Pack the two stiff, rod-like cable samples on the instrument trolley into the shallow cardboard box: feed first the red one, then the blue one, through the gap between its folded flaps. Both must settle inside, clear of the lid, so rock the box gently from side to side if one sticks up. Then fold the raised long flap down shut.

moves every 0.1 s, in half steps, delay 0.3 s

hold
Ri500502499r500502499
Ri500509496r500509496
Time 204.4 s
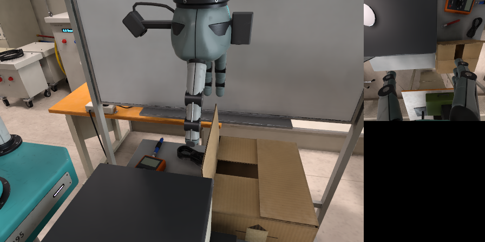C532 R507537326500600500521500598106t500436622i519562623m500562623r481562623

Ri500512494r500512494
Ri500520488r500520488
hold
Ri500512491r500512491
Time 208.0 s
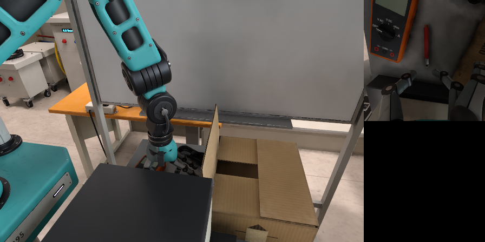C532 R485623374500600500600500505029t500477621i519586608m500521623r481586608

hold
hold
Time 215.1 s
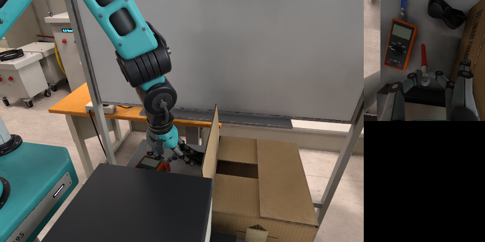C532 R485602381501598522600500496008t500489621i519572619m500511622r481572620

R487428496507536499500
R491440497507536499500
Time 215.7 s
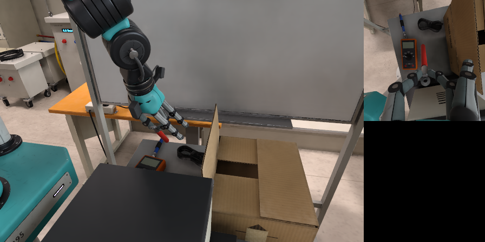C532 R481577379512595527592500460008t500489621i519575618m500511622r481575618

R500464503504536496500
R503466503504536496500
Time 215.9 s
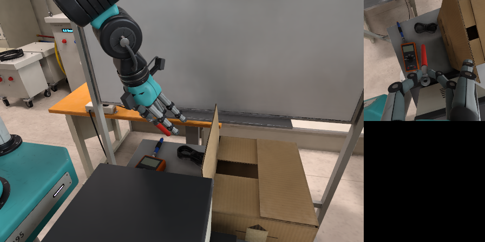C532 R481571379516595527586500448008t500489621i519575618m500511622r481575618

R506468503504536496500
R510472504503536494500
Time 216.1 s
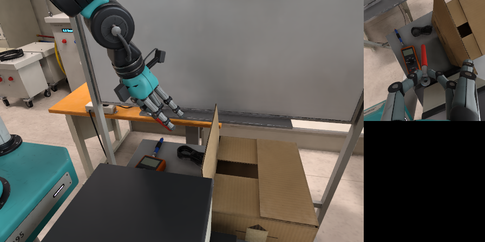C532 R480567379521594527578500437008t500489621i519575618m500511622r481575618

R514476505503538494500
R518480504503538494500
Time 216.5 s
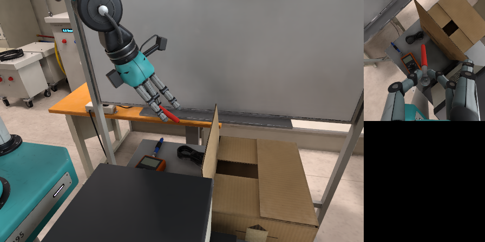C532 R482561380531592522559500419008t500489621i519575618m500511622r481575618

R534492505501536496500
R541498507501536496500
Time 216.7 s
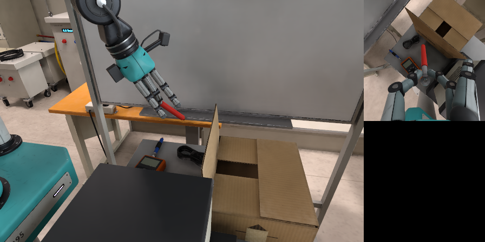C532 R484559380536592518547500412008t500489621i519575618m500511622r481575618

R548504505501536496500
R561516504500538497500
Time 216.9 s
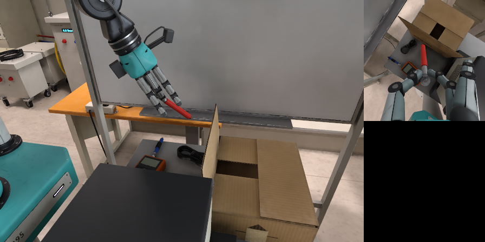C532 R488558381539591514534500406008t500489621i519575618m500511622r481575618

R571526502500536497500
R578540500500530500500
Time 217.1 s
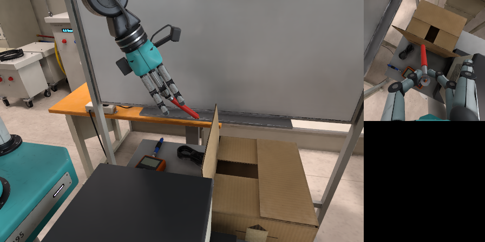C532 R492558381542590509522500402008t500489621i519575618m500511622r481575618

R578550495501524501500
R571554493500516503500
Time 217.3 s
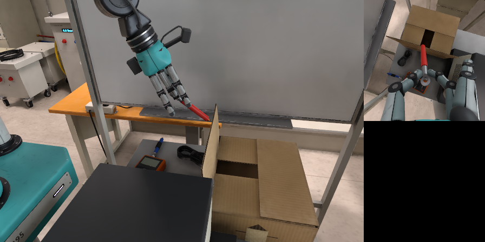C532 R499560381543590503508500400008t500489621i519575618m500511622r481575618

R564552492500508503500
R551546494500504503500
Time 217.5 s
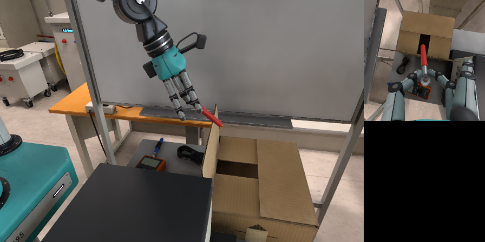C532 R507565381543590499498500400008t500489621i519575618m500511622r481575618

R537536494
R518520498
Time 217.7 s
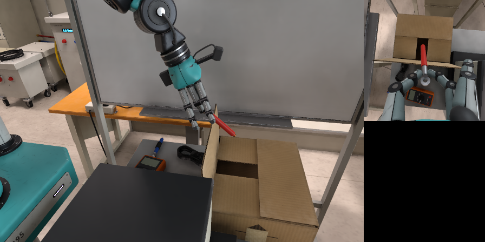C532 R515570380541591497493500400008t500489621i519575618m500511622r481575618

R507506499
hold
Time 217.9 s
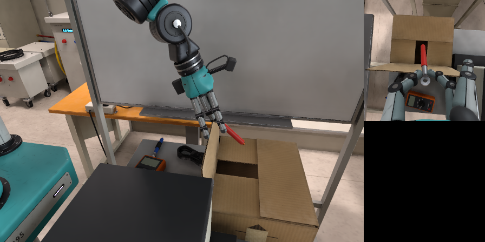C532 R520575379540591496491500400008t500489621i519575618m500511622r481575618

hold
R507518501500500506500t500518491m500471483
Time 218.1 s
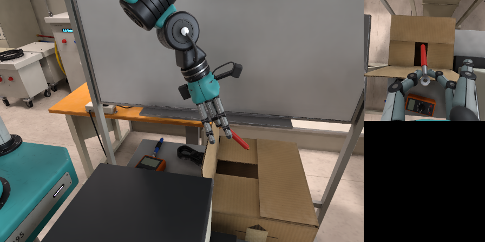C532 R521577379541591496491500400008t500489621i519575618m500511622r481575618

R516536501502500510500t500516493m500474486
R523554503500500514500t500514493m500476487
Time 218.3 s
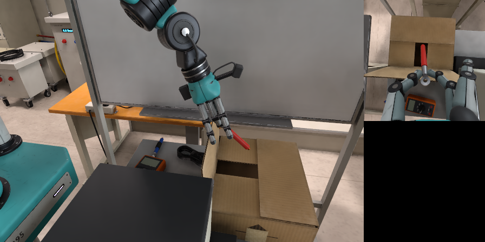C532 R521577379541591496491500400008t500489621i519575618m500511622r481575618

R525560503502500516500t500513494m500478489
R530566501502500513500m500479489
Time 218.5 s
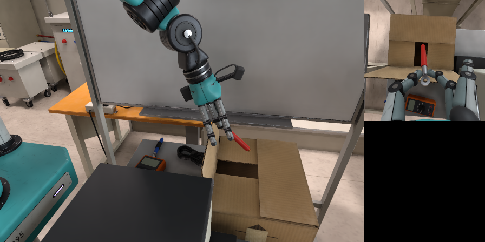C532 R523580379537593497491500400008t500489621i519575618m500511622r481575618

R530564501502500510500t500512495m500480490
R528562500501500507500
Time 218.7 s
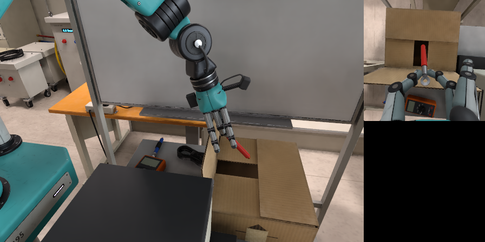C532 R525587380532595497491500400008t500489621i519575618m500511622r481575618

R528558500m500481491
R530552498501500501500t500512495
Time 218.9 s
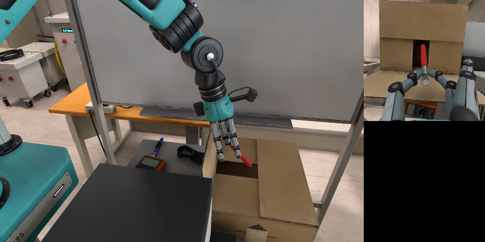C532 R528594380528596497491500400008t500488621i519575618m500511622r481575618

R528548500
R527544498
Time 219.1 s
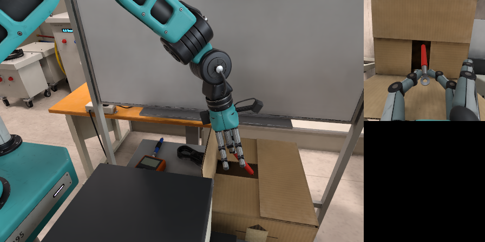C532 R531600380527596498491500400008t500488621i519575618m500511622r481575618

R524540501500500500500
R523536500
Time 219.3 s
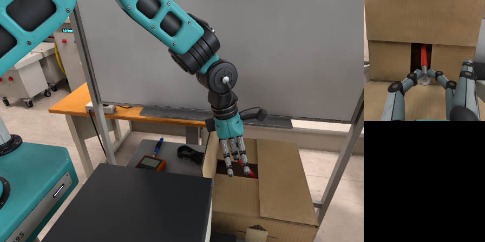C532 R534605379526597498491500400008t500488621i519575618m500511622r481575618

R520532500
R518526498
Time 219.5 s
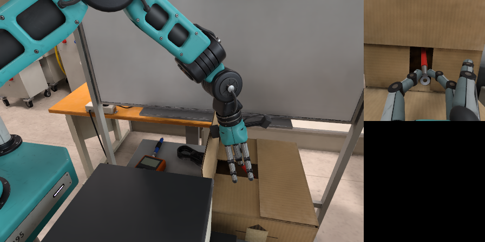C532 R537610379526597498491500400008t500488621i519575618m500511622r481575618

R514520500
Rt500511495m500482491
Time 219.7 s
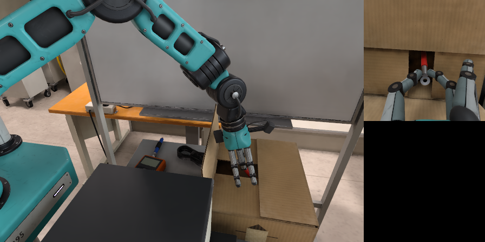C532 R539613379526597498491500400008t500488621i519575618m500511622r481575618

R503504500
hold
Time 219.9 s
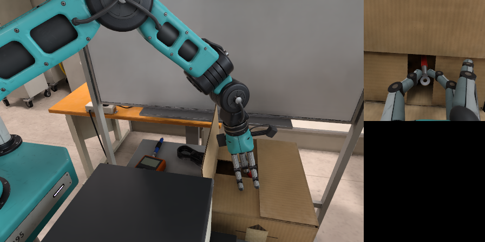C532 R541615379526597498491500400008t500488621i519575618m500511622r481575618

hold
R500498500t500508497m500486494
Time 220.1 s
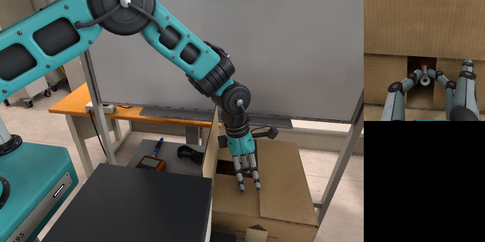C532 R541616379526597498491500400008t500488621i519575618m500511622r481575618

R499496499t500503499m500495498
Rt500499500m500501500
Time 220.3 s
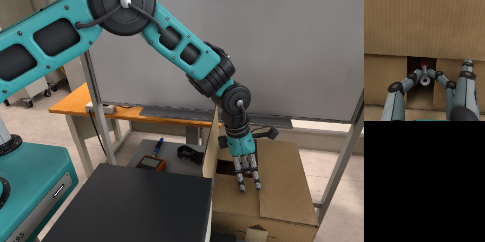C532 R541616379526597498491500400008t500488621i519575618m500511622r481575618

R499498501
R499498501t500499500
R499492501t500499500m500500499
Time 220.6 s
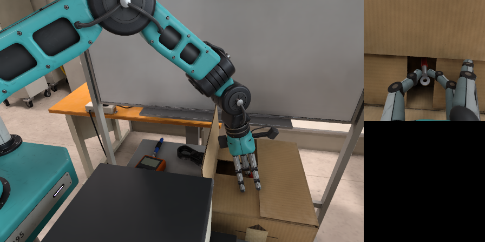C532 R541616379526597498491500400010t500488622i519575618m500512623r481575618

R497468500t500497500m500502500
R493440501499496501500t500492500i500504497m500507500r500504497
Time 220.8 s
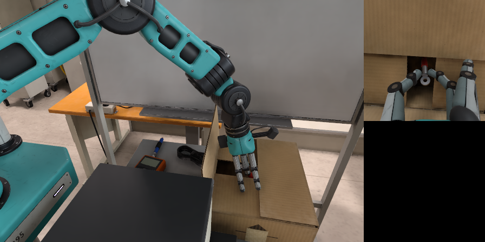C532 R541615379526597498491500400012t500487622i519575618m500514623r481575618

R486414503500492503500t500491500i500507494m500508501r500507494
R476400505500488503500t500493500m500506501
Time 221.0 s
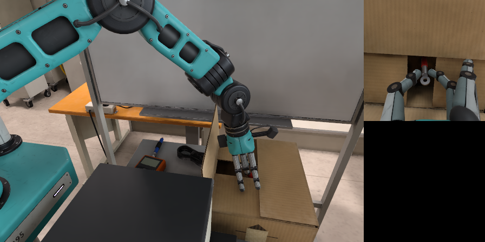C532 R541614379526597498491500400013t500486622i519575618m500514623r481575618

R468394507500482503500m500503500
R456398513499478504500i500504497r500504497
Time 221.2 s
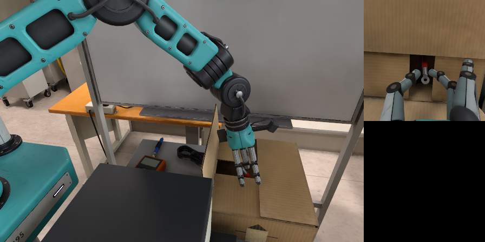C532 R540607380525597498493500400020t500483622i519576617m500517623r481575617

R445414528499472507500i500510492r500510492
R433432546499466507500
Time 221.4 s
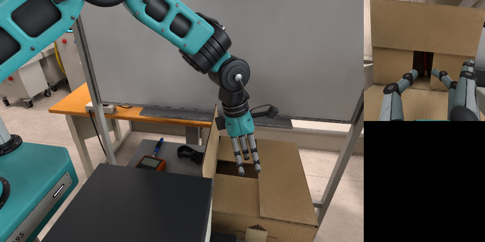C532 R537596380525597500498500400028t500478622i519577616m500521623r481577616

R424452560499464507500i500506494r500507494
R420468567499462507500i500503497
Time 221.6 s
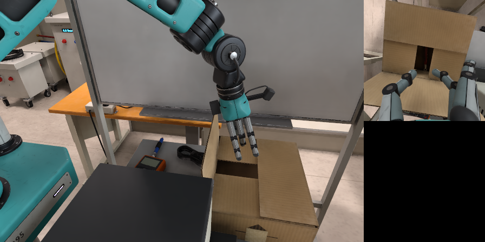C532 R532585382523597501507500400029t500477622i519578615m500521623r481578615

R419484572497462509500
R420494576497462509500i500503497
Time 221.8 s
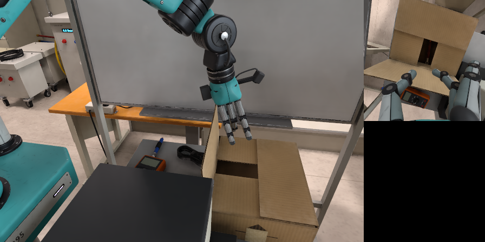C532 R525579387521598504520499402029t500477622i519584610m500521623r481585610

R420502579499462507500
R422510577497462506500
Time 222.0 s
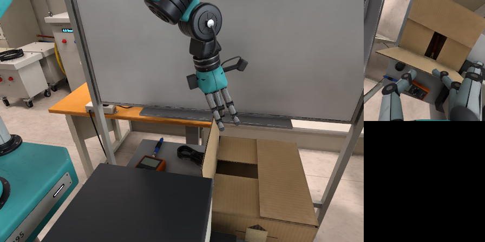C532 R516576395518598506533499406029t500477622i519584611m500521623r481585609

R427518577496462507500
R432528576496462507500
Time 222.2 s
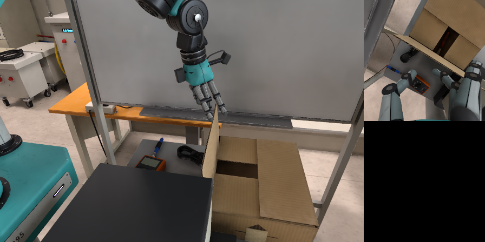C532 R507575403514599507546500411029t500477622i519584611m500521623r481585609

R440536573496464507500
R444544571496462504500
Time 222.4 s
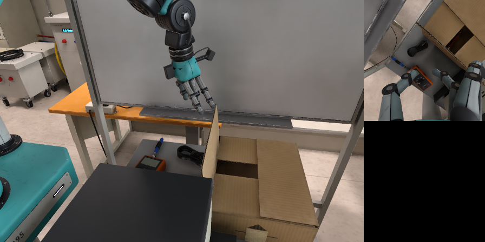C532 R499577411511599508558500419029t500477622i519584611m500521623r481585609

R450558568496462504500
R454566567496462504500
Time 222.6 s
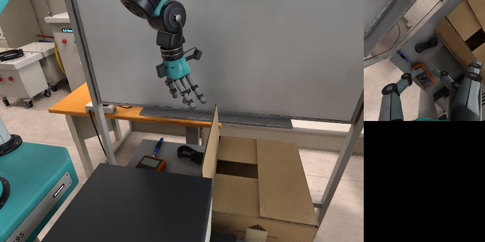C532 R492580419508599507569500428029t500477622i519584611m500521623r481585609

R461576563493464504500
R465584561494464503500
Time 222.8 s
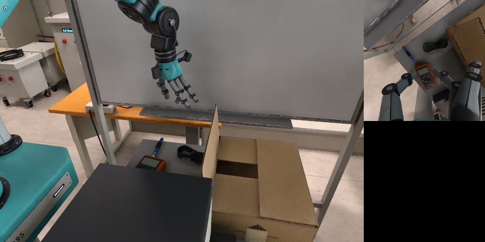C532 R486585427505600506578500438029t500477622i519584611m500521623r481585609

R470592554496468501500
R475594546496472501500
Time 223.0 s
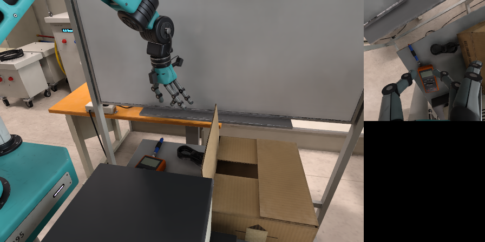C532 R482592434503600505586500449029t500477622i519584611m500521623r481585609

R479594536496478501500
R485592527499484501500
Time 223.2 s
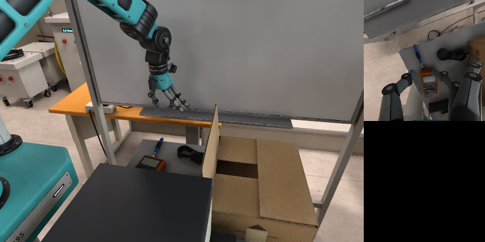C532 R478602440501600503592500461029t500477622i519584611m500521623r481585609

R490586519500488500500
R493580513500492500500
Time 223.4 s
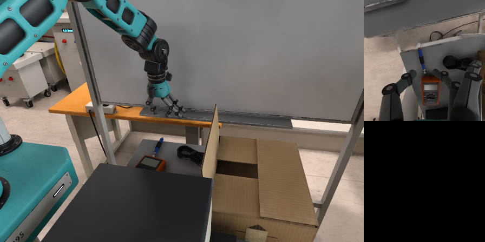C532 R476612444500600501595500470029t500477622i519584611m500521623r481585609

R496566507
R499548504500498500500
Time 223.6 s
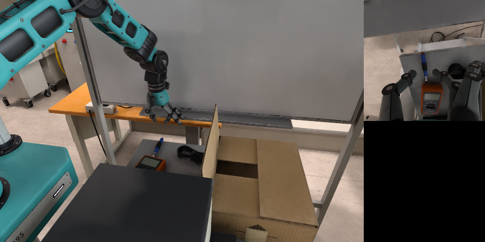C532 R474621447500600500597500475029t500477622i519584611m500521623r481585609

R500526500
hold
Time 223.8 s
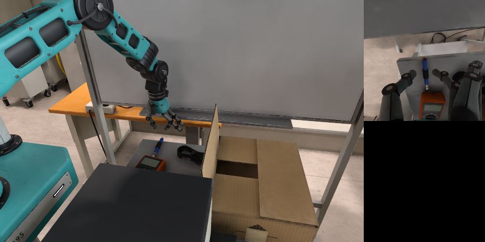C532 R474630448500600500597500477029t500477622i519584611m500521623r481585609

R500500500
hold
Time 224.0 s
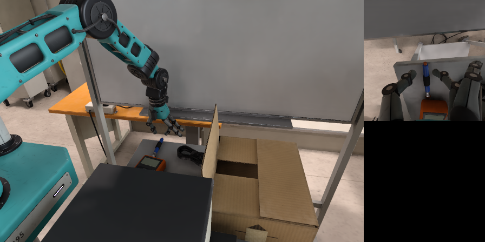C532 R473634448499600500598500478029t500477622i519584611m500521623r481585609

hold
hold
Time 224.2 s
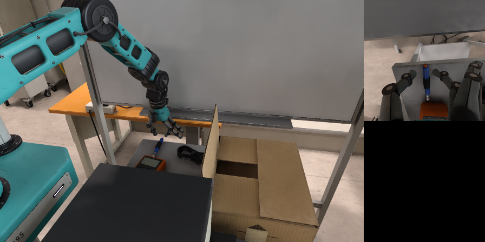C532 R473634448500600500598500478029t500477622i519584611m500521623r481585609

R500502497
R500504494
R500506492
R498508490500498500500
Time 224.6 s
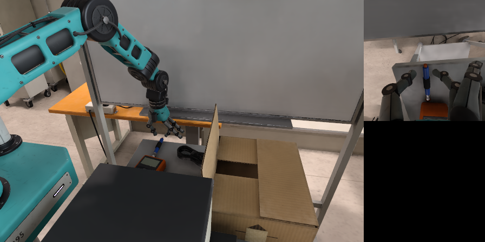C532 R473634448500600500598500478029t500477622i519584611m500521623r481585609

R498508490
R498508490500498500500
